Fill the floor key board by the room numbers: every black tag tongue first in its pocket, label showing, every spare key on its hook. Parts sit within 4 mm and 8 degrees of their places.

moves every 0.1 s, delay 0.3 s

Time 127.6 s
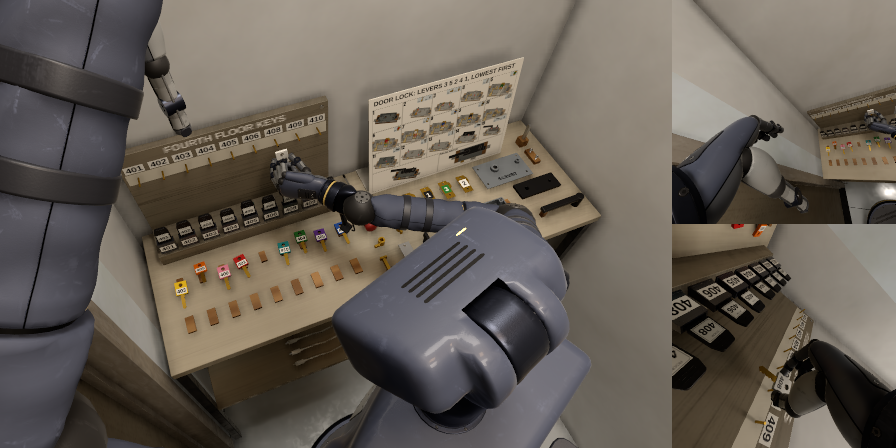C557 R474705430463497593407500463013t515528624i515566625m507544565r490542557l478541552e592704380 L458572334500600500572500431096t515512623i521394624m504394625r487393622l472396602e455574258

R498502506500501501500
R495503511
R494503514
R494502515500500501500
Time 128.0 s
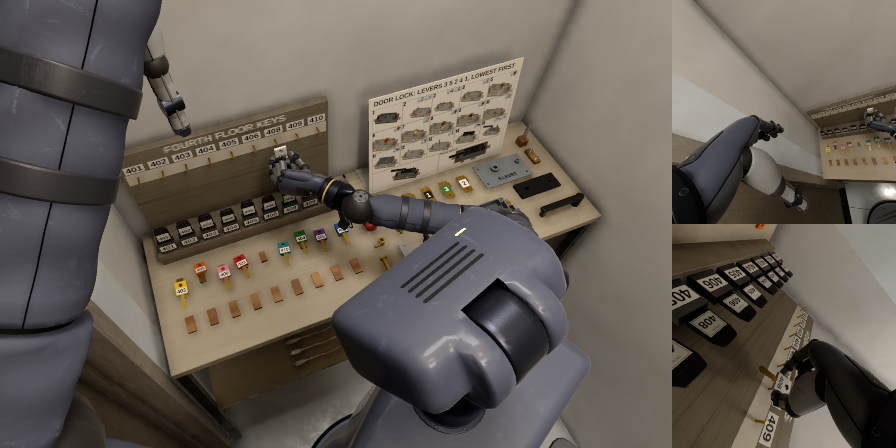C557 R473705430463496593407500463013t515528624i515566625m507544565r490542557l478541552e591705379 L458572334500600500572500431096t515512623i521394624m504394625r487393622l472396602e455574258

R495503513
R496502510
R498502506
R499502502
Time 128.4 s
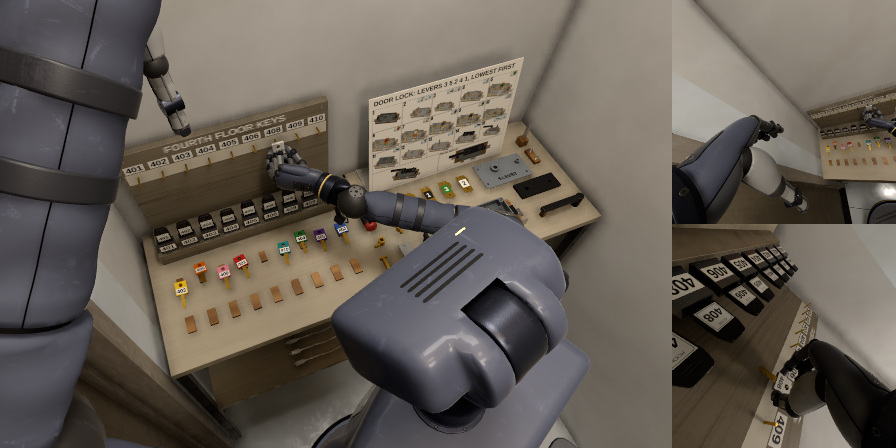C557 R471706436464496593407498464013t515528624i515566625m507544565r490542557l478541552e587706379 L458572334500600500572500431096t515512623i521394624m504394625r487393622l472396602e455574258

hold
hold
hold
hold
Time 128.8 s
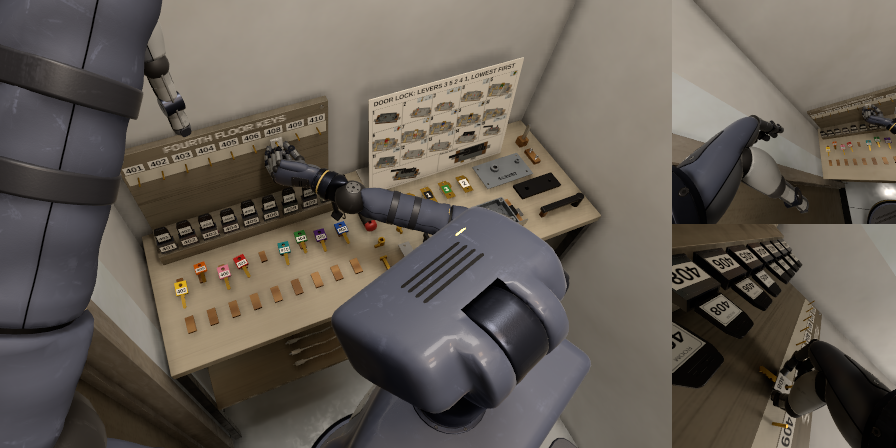C557 R470707438464495593407498464013t515527624i515566625m507544565r490542557l478541552e586707379 L458572334500600500572500431096t515512623i521394624m504394625r487393622l472396602e455574258

R500499499
R500498498
R500499499
R500500501
R500501501t502507499i500493499m500501500r499501500
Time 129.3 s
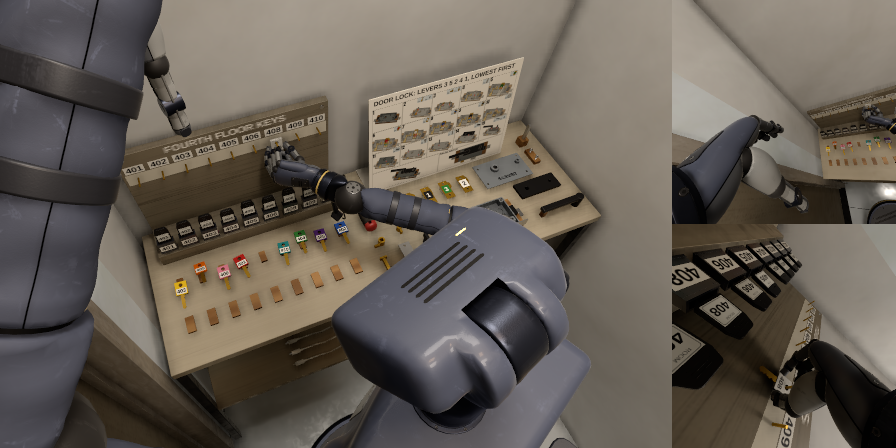C557 R470707438464496593407498464013t515528624i515566625m507544565r490542557l478541552e586707379 L458572334500600500572500431096t515512623i521394624m504394625r487393622l472396602e455574258

R500501500
R500501500
hold
hold
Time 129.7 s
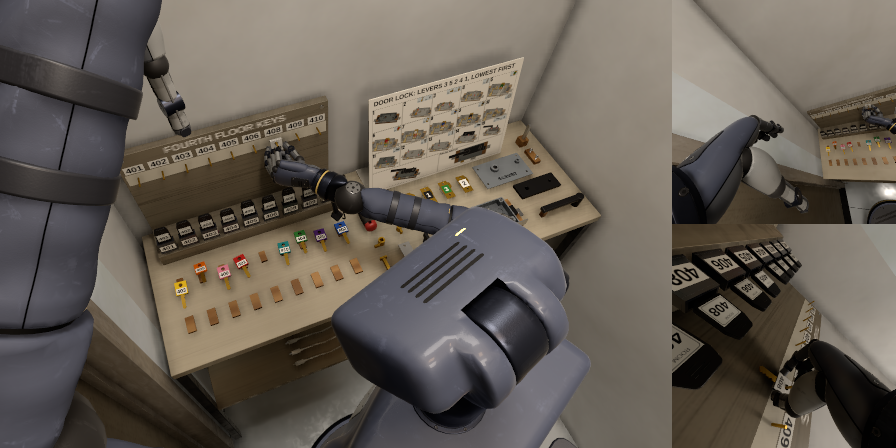C557 R470707438464496593407498464013t516528624i515567625m507544564r490542557l478541552e586707379 L458572334500600500572500431096t515512623i521394624m504394625r487393622l472396602e455574258

Rt500503499i500496499
Rt500499500i500499500
Rt500498500i500502500
Rt500498500i500503500
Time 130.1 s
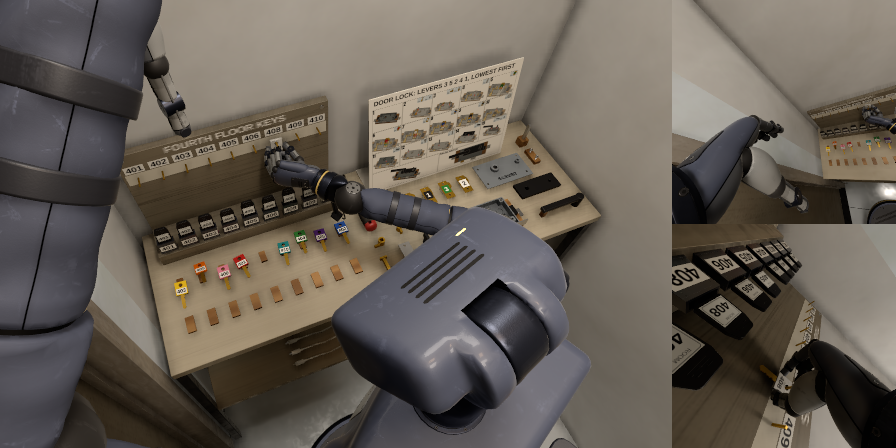C557 R470707438464496593407498464013t516528624i515567626m507545564r490542557l478541552e586707379 L458572334500600500572500431096t515512623i521394624m504394625r487393622l472396602e455574258

Rt500497500i500504500
Rt500495500i500505500m500500502r500500502l500500502
Rm500499505r500500503l500500503
Rm500499507r500498506l500499503
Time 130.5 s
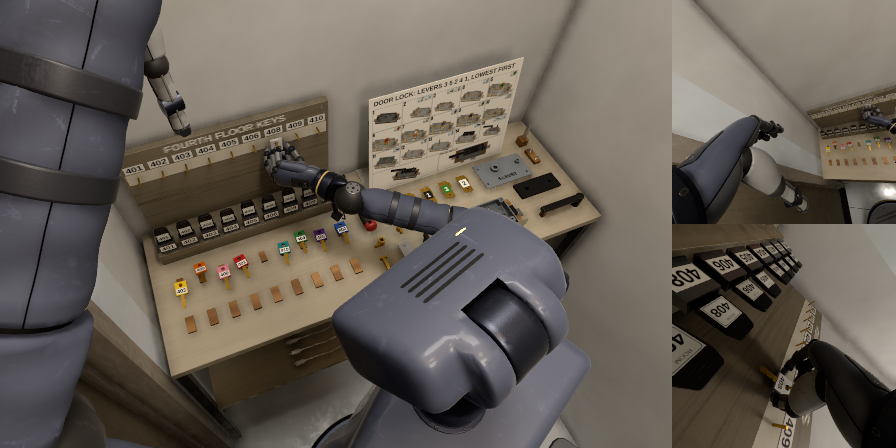C557 R470707438464496593407498464017t515525624i515570626m507545565r490542557l478541552e586707379 L458572334500600500572500431096t515512623i521394624m504394625r487393622l472396602e455574258

Rm499499507l500500503
Rr500500502
Ri500499500r500500502l500500502
Rm500500501r500500502
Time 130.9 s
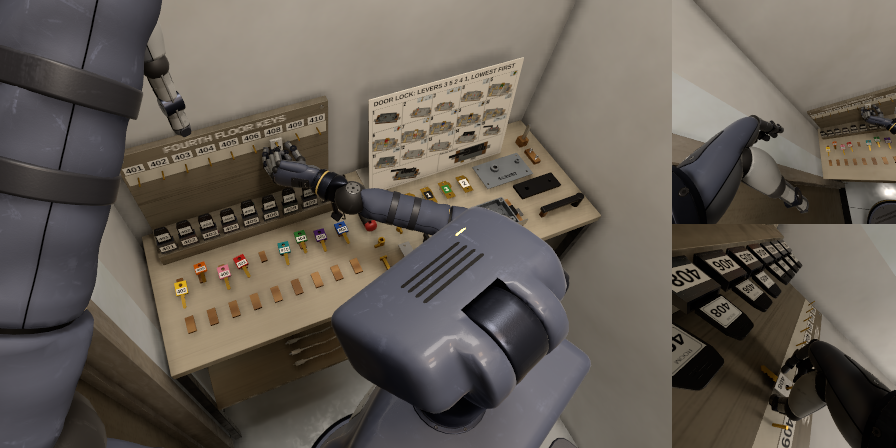C557 R470707438464496593407498464022t515521624i515574626m507544571r490541563l478540556e586707379 L458572334500600500572500431096t515512623i521394624m504394625r487393622l472396602e455574258

Rr500499503
Rl501500501
hold
Rt499505500i500493500l501499502
hold
Ri500493500
Rt500504500i500492499
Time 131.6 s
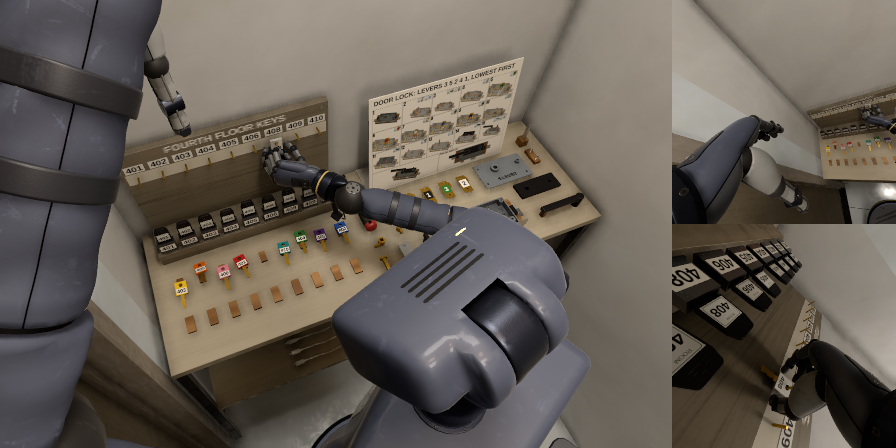C557 R470707438464496593407498464022t515521624i515573626m506543573r490540566l478540558e586707379 L458572334500600500572500431096t515512623i521394624m504394625r487393622l472396602e455574258

Rt500504500i500493500
Rt501502499i501496499
Rt501507498i501493498m500500498r500500497l500500498
Rt501508498i501492497m500500497l501500497
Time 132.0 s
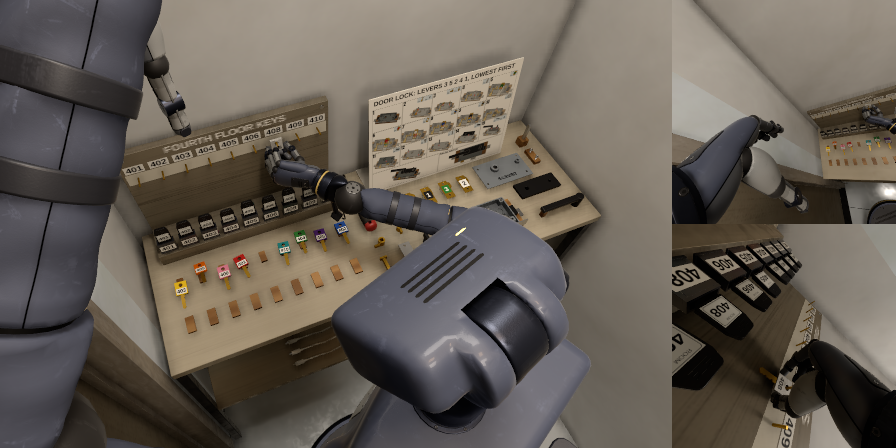C557 R470707438464496593407498464014t515525625i515565626m506543574r490540566l479539560e586707379 L458572334500600500572500431096t515512623i521394624m504394625r487393622l472396602e455574258

Rt501510498i501492498r500500497
Ri501492498m500500497r500500497l501501497
Rt500508498m500500497r500500497
Rm500500497r500500497l500500498
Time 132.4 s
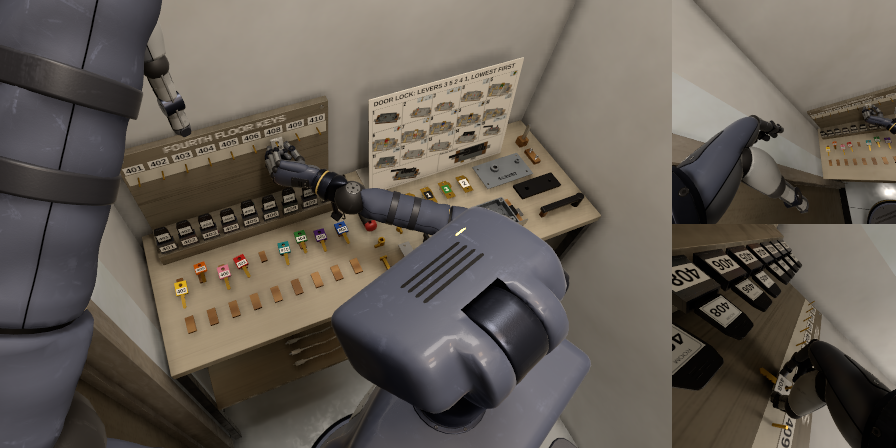C557 R470707438464496593407498464013t515525624i515564626m506543572r490540564l479539557e586707379 L458572334500600500572500431096t515512623i521394624m504394625r487393622l472396602e455574258

Rm500500497r500500497l500500498
R499500499
R499499497t501508499m500500497r500501498l500501498
hold
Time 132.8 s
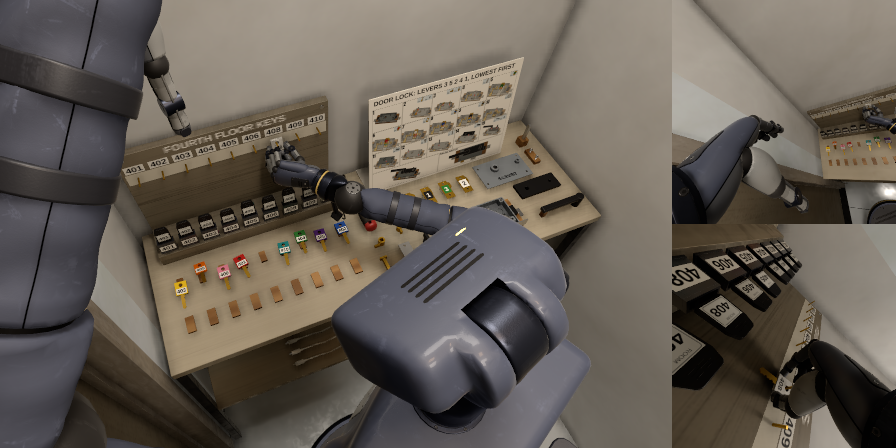C557 R470707438464496593407498464013t515526624i515564626m506544568r490540561l479540555e586707379 L458572334500600500572500431096t515512623i521394624m504394625r487393622l472396602e455574258

R499499500
R499500502m500501499r500501499
R500501501
R500502500
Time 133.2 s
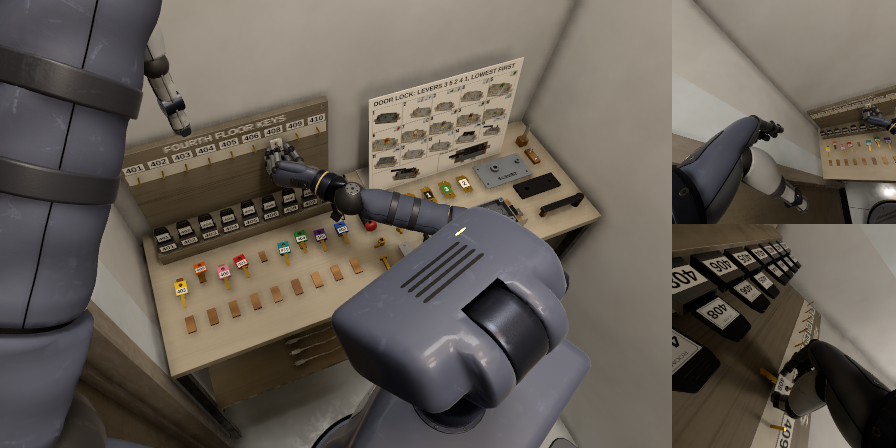C557 R470707437464496593407498464013t515526624i515564626m506544565r490541559l478541553e586707379 L458572334500600500572500431096t515512623i521394624m504394625r487393622l472396602e455574258

hold
hold
hold
Rt501506499i501494499r500501499
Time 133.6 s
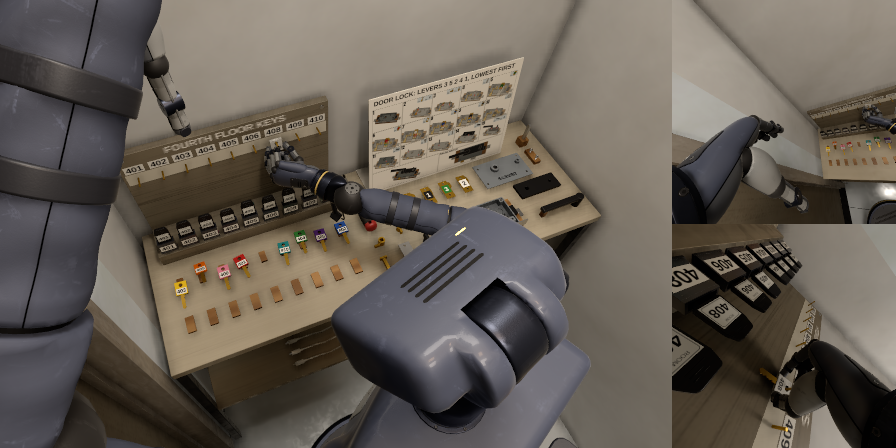C557 R470707438464495593407498464014t515526625i515564626m506544564r490541558l478541552e586707378 L458572334500600500572500431096t515512623i521394624m504394625r487393622l472396602e455574258

Rt500502500i500498500r500501500
Rt500499500i500501500r500499500
Rt500498500i500502500r500499500
Rt500497500i500503500
